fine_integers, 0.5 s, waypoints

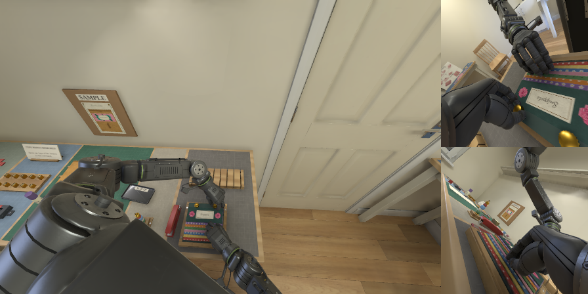R 270 204 39, 17 63 -76, 20 73 65, 0, tips 8 34 102, 17 38 104, 3 41 106, -10 51 101, -23 40 92. L 376 237 48, 0 0 -100, 3 100 0, 9, tips 18 -28 104, 19 -51 105, 4 -49 104, -8 -34 52, -17 -33 47. Base. Head 33 46. Camera 120 45 739, 58 38 -72, 54 -84 0
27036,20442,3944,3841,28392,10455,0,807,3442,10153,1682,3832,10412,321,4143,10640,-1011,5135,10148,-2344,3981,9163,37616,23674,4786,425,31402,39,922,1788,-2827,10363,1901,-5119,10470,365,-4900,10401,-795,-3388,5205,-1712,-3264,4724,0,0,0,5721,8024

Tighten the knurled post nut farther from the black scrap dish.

27098,20497,3712,3850,28408,10417,0,780,3228,10216,1662,3724,10306,358,3767,10462,-1007,5057,10144,-2333,4017,9162,37571,23639,4804,4444,31088,18,0,1042,-3070,10283,1935,-4943,10484,537,-5093,10508,-788,-3380,4884,-1705,-3266,4466,0,8,3,5718,8023
